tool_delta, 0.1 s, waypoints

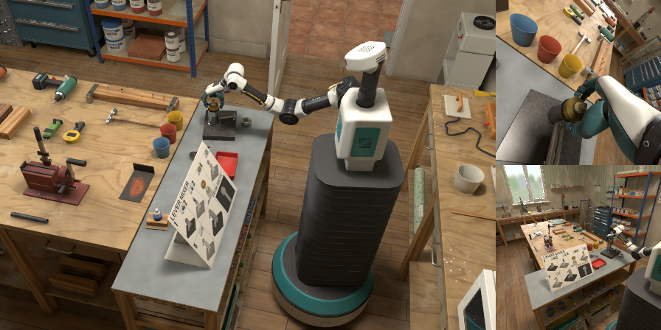R -129 1467 1826, 0 100 -1, -98 0 20, 54, tips 15 12 124, 24 81 125, 6 81 125, -10 40 61, -22 41 54. Base. Camera 1607, 2 72 70, 100 -2 0

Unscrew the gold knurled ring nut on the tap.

R500501501500499583501t500501500i500500500m500499500r500500503l500499504 B500500500
